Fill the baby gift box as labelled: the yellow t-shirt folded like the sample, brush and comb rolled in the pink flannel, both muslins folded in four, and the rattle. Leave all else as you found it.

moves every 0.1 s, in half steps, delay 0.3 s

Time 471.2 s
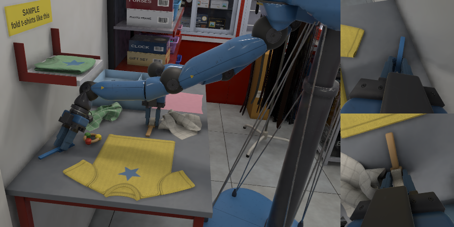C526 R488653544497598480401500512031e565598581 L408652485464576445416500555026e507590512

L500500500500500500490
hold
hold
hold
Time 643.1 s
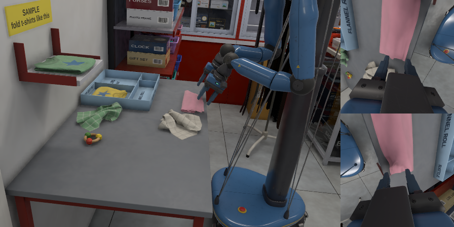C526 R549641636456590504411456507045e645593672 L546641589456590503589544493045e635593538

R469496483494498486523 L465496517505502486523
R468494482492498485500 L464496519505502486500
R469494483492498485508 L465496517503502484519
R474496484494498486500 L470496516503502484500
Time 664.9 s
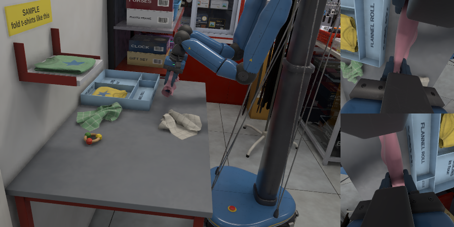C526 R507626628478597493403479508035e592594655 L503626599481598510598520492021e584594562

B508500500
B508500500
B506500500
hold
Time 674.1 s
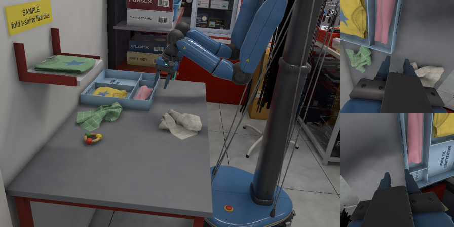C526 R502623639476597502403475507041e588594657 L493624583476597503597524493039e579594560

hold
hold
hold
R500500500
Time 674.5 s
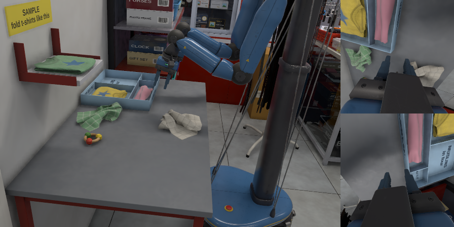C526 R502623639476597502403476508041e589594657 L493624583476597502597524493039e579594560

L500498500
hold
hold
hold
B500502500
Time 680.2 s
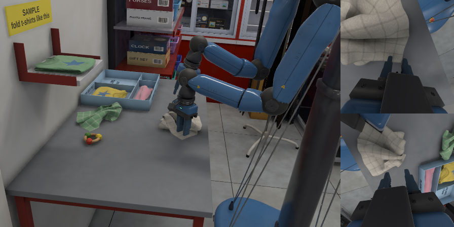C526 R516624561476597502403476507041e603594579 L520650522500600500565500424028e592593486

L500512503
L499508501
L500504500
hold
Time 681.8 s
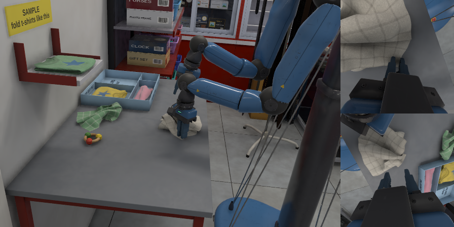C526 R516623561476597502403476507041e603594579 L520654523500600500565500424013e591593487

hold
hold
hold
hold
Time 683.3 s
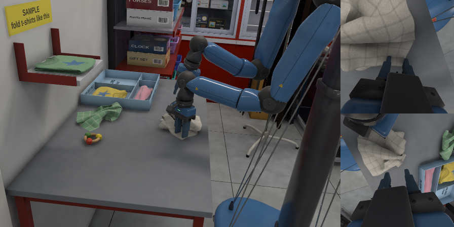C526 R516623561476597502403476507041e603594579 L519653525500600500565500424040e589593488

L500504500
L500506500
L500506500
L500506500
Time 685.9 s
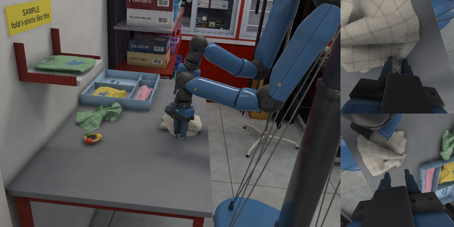C526 R516623561476597502403476507041e603594579 L518654526500600500565500424027e589592489

hold
hold
L500502500500502500495
hold
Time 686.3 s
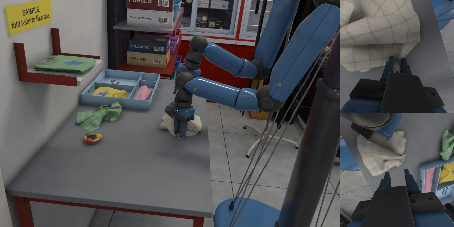C526 R516623561476597502403476507041e603594579 L518654526500600500565500424023e589592489

hold
hold
L500502500500500500495
hold
hold
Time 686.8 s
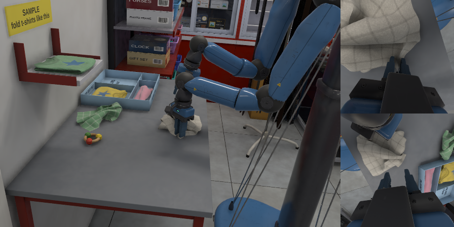C526 R516623561476597502403476507041e603594579 L518654526500600500565500424018e588592489

hold
L500502500500500500494
L501502501500500500494
L501502501500500500495
L500502500
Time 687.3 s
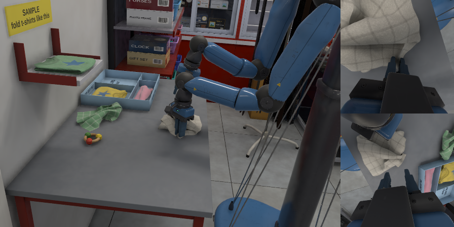C526 R516623561476597502403476507041e603594579 L518654526500600500565500424013e588592489

hold
hold
hold
hold
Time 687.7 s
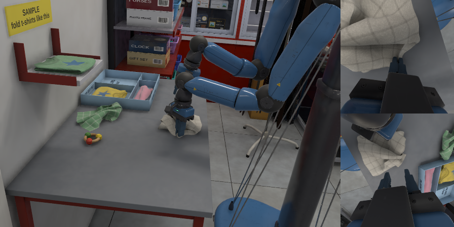C526 R516623561476597502403476507041e603594579 L518654526500600500565500424002e588592489

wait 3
L500502500
hold
hold
L501494499500498500500
L503486497500496500500
L504482493500496500500
L504482490500494500500
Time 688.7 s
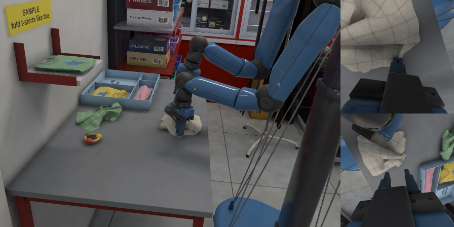C526 R516623561476597502403476507041e603594579 L518654526500600500565500424002e588592489

L506486484500490500500
L509488476500486500500
L510490466500480500500
L511492456500476500500
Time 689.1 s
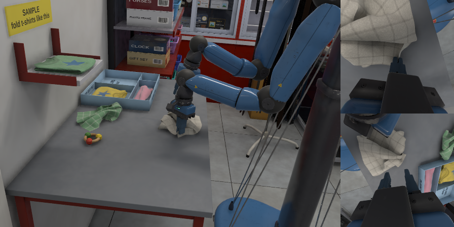C526 R516624561476597502403476507041e603594579 L518650524500600500568500427002e589593488

L512492448499472499500
L510494444499472499500
L509496446500474500500
L507498447500476500500
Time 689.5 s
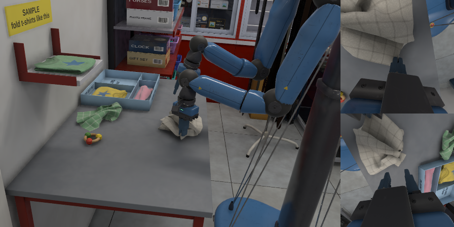C526 R516624561476597502403476507041e603594579 L521648514500600500581500441002e595594483

L505498450500478500500
L502500450500480500500
L502502448499480499500
L502502448499482499500
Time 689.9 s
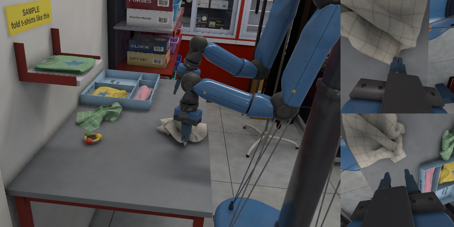C526 R516623561476597502403476507041e603594579 L522648504500600500590500456002e598595481

L500500449499482501500
L500500449499482501500
L499502453500484500500
L499502459500486500500
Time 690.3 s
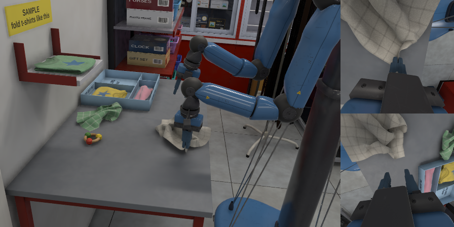C526 R516624561476597502403476507041e603594579 L522648492500600500595500470002e601595479

L501502466499490499500
L502500474499492499500
L501500487
hold
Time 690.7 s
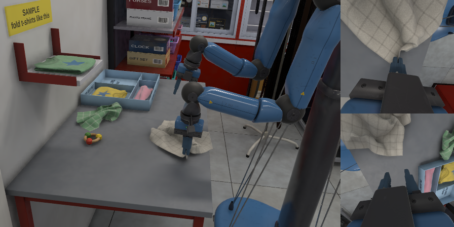C526 R516623561476597502403476507041e603594579 L522648482500600500598500481002e602595477

L500500500
hold
hold
hold
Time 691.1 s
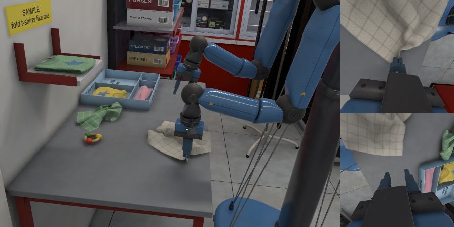C526 R516623561476597502403476507041e603594579 L522648480500600500599500483002e602595477

L489494498500506500500
L474490496500514500500
L466488493500518500500
L461486492500522500500
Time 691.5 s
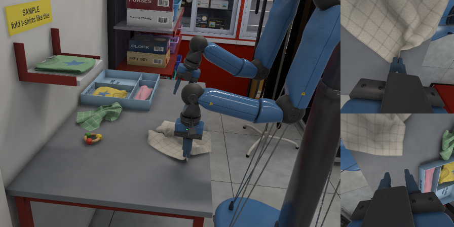C526 R516624561476597502403476507041e603594579 L522648480501600500598499483002e602595477

L457484491500524500500
L456484489500526503500
L456486489500526503500
L454488491500524500500
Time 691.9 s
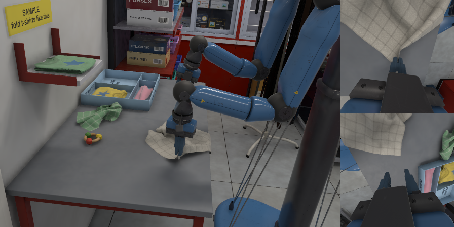C526 R516624561476597502403476507041e603594579 L514646478501600500595499468002e595594477

L453490490500524500500
L454492488500522500500
L457496488500520500500
L457498488500520503500
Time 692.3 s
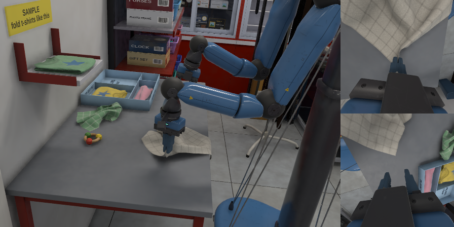C526 R516623561476597502403476507041e603594579 L503643476500600500585500448002e582591476

L454500488500520503500
L453500487501520501500
L451500485501520501500
L451498485503520503500
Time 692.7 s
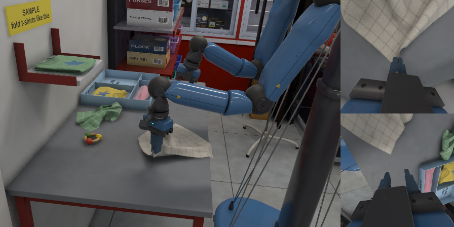C526 R516624561476597502403476507041e603594579 L493642473500600500576501435002e573587475

L454498485502518504500
L457500485502518504500
L460500488503516503500
L466498490503514503500
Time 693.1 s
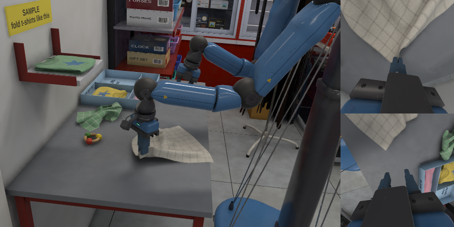C526 R516624561476597502403476507041e603594579 L483642470499600502567502426002e565583474

L473498491500510503500
L480500492500508503500
L490500496
L497498500500502500500
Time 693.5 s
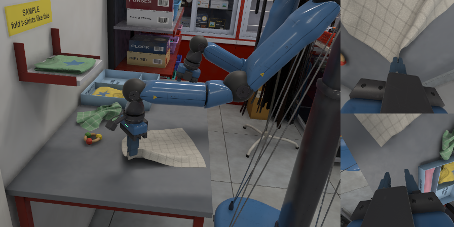C526 R516624561476597502403476507041e603594579 L475643468498600504558505418002e556577472

L500498500
hold
hold
hold
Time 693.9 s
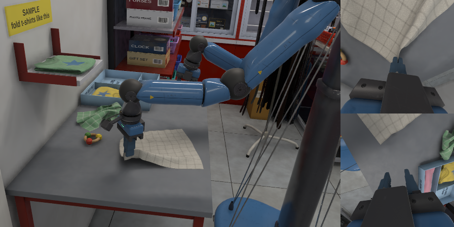C526 R516624561476597502403476507041e603594579 L472643467497600504555505417002e554575471

R500502497 L496510496500502500510
R501504496500498500500 L490520493500504500512
R500504494 L488520492500504500500
R498504493500496497500 L490516491500504500525
R498506493 L492508490
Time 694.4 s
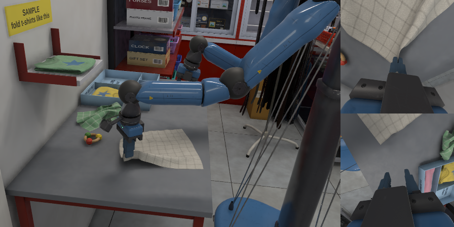C526 R516624560476597501403476507041e603594579 L471645466497600504554505416002e552573471

R500506494500498500500 L494502492500502500526
R501506493500496500500 L498498493
R500508492500496497500 L500496494500498500500
R498508490500496497500 L503490494500496500500
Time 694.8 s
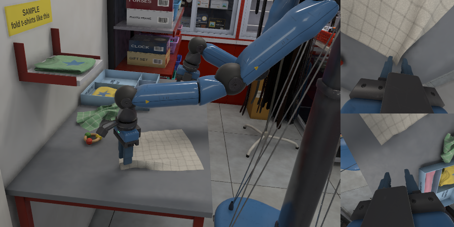C526 R516625559477597501403477505041e602594579 L469647464497600504552505415040e548570470

R499508489500494497500 L508482494500494500500
R499508489 L517474494500488500500
R499508489500496500500 L521466495500484500500
R502510489500494497500 L525470496500482500500
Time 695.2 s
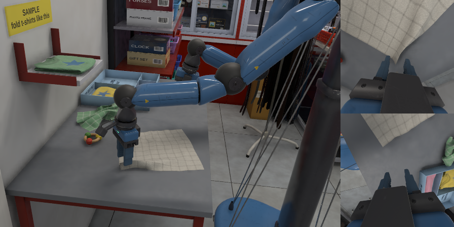C526 R516627556479598500402479501041e601594578 L470645463497600504554505416040e550572469

R502512486500492497500 L530478497500480500500
R501514484500492497500 L531490499500480500500
R501516482501492496500 L535500500500478497500
R500518479500490494500 L543506504500476497500
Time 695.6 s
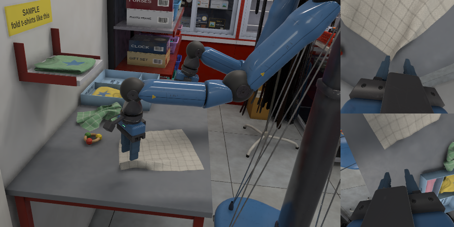C526 R516629554480598499402480497041e601594578 L475639462496600504564505423040e555576469

R500520479501490493500 L550508508501474499500
R502522477503490494500 L559510510500472497500
R502522474501488496500 L563512511499470499500
R502522474501488493500 L567514515499468499500
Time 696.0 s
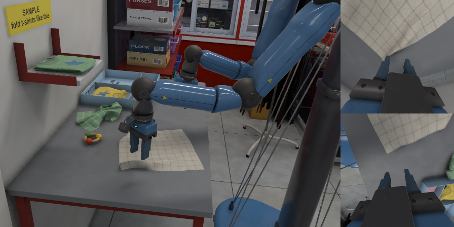C526 R516633550484599498402484490041e599593577 L483639462496600503577505436040e563582470

R500522476501488493500 L569514517500468497500
R500524476501488493500 L567516515500468497500
R503524476501488493500 L569516517500466497500
R502522474500488494500 L569516517500468497500
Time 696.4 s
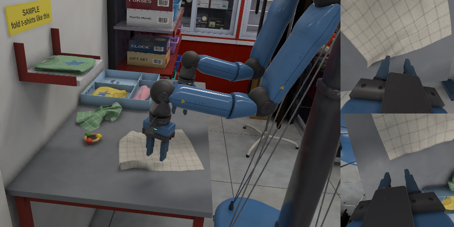C526 R516639544489599499402489482041e596592575 L498642465497600502590504456040e577589473

R502520477500490494500 L567516515500470497500
R502518480503490494500 L563516517500470497500
R502518480501490496500 L559514516500472497500
R501516482501492496500 L553512513500476497500
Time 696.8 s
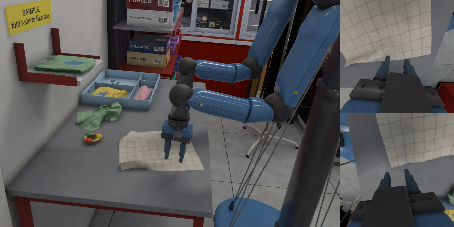C526 R516644539494600499404494472041e593591572 L513646469498600501598502480040e592594475

R499514486501492496500 L546510512499480499500
R499512489500494497500 L536508511499484499500
R501510490500496497500 L527506509501488499500
L516504503501492499500
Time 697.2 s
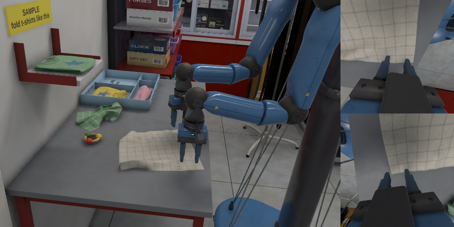C526 R516648535498600500406498466041e590590570 L525648472499600500600501500040e604596476

hold
hold
R500506500 L501506499
R500512500500502500500 L503512500500498500500
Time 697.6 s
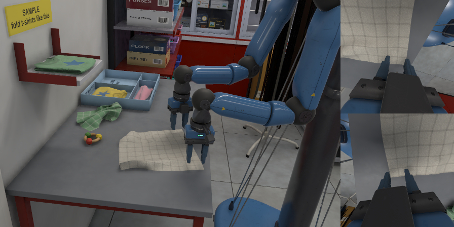C526 R516650533500600500407500463041e588589568 L530650473500600500600500509040e610596476

R500514500500504500500 L504516498500494500500
R499516499500504500500 L504516498500494500500
R499516499 L503516497500496500500
R500512500500502500500 L501512499500496500500
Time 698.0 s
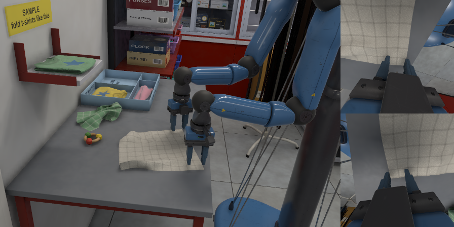C526 R516651533500600500407500464041e588589568 L531651473500600500600500510040e610596476

hold
hold
R499502501500500500496 L500502500500500500496
hold
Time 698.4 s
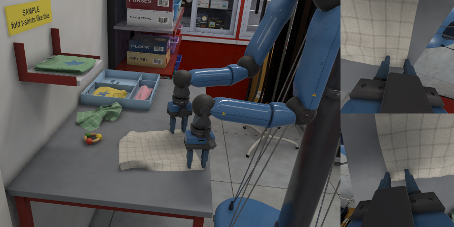C526 R516654533500600500406500466041e587588568 L531654472500600500599500513040e611596476

R500502500
hold
hold
hold
R500502500500500500497 L500502500500500500497
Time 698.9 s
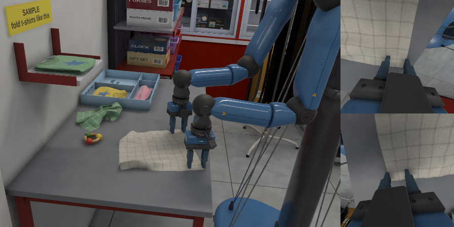C526 R516654533500600500406500466041e587588568 L531654472500600500599500513037e611596476

hold
R500502500500500500497 L500502500500500500497
hold
R500502500500500500497 L499502499500500500497
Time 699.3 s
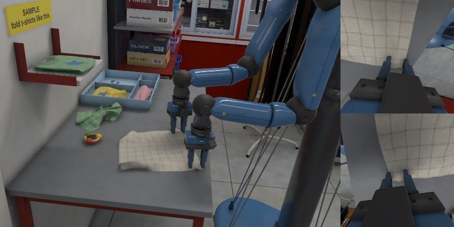C526 R516654533500600500406500466034e587588568 L531654472500600500599500513034e611596476

hold
R500502500500500500494 L500502500500500500494
L499502501
R497502500
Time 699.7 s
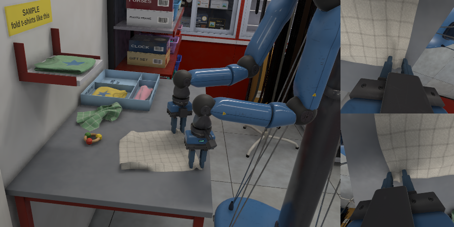C526 R516654533500600500406500466028e587588568 L531654472500600500599500513028e611596476

hold
R500502500
R500502500500500500495 L499502499500500500495
hold
